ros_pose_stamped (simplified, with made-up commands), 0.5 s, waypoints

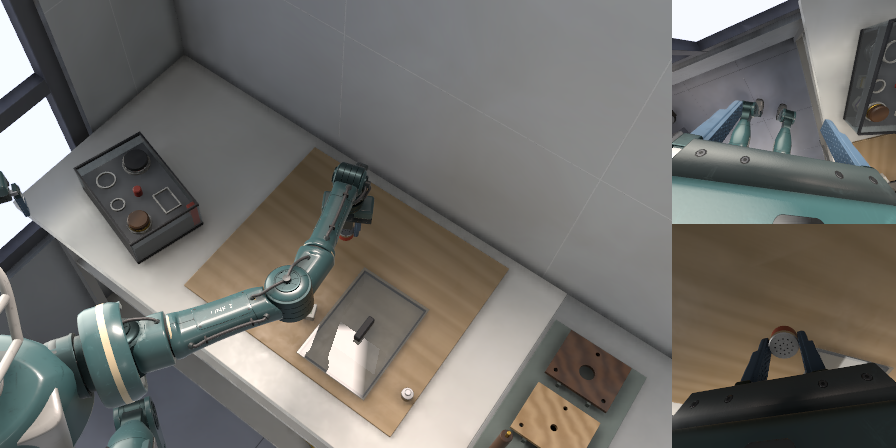R 263 -747 881, 0 0 -100, -47 -88 0, 37. L 463 -42 1028, 0 0 -100, 0 -100 0, 110. Base. Camera -525 -370 2386, 46 -21 -86, -36 -93 3
right_pose: {position: {x: 0.2626, y: -0.7474, z: 0.8813}, orientation: {x: -0.970, y: 0.241, z: 0.000, w: 0.000}}
right_gripper: {position: 0.0372}
left_pose: {position: {x: 0.4628, y: -0.0415, z: 1.0279}, orientation: {x: -1.000, y: 0.000, z: 0.000, w: 0.000}}
left_gripper: {position: 0.1100}
base: {forward: 0.0000, left: 0.0000, turn_left: 0.000}

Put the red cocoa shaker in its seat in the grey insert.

right_pose: {position: {x: 0.3331, y: -0.6462, z: 0.9046}, orientation: {x: -0.971, y: 0.241, z: 0.000, w: 0.002}}
right_gripper: {position: 0.0338}
left_pose: {position: {x: 0.4629, y: -0.0415, z: 1.0279}, orientation: {x: -1.000, y: 0.000, z: 0.000, w: 0.000}}
base: {forward: 0.0000, left: -0.0001, turn_left: 0.000}
